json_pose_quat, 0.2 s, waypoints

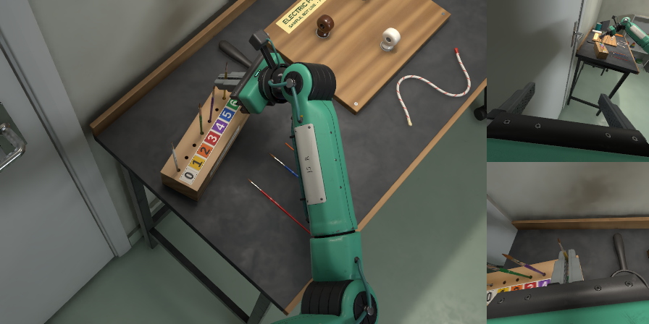R 431 -786 120, 76 16 -64, 21 -98 0, 4. L 472 102 253, 25 -90 -35, -97 -26 -3, 110. Camera 48 -333 1083, 23 -34 -91, -74 -67 6
{"right": {"position": [0.431, -0.786, 0.120], "rotation": [0.046, -0.900, -0.092, -0.424], "gripper": 0.004}, "left": {"position": [0.472, 0.102, 0.253], "rotation": [0.338, 0.647, -0.507, 0.458], "gripper": 0.110}}

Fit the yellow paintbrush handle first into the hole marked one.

{"right": {"position": [0.430, -0.786, 0.124], "rotation": [0.045, -0.899, -0.093, -0.425], "gripper": 0.000}, "left": {"position": [0.471, 0.102, 0.253], "rotation": [0.338, 0.647, -0.507, 0.459]}}
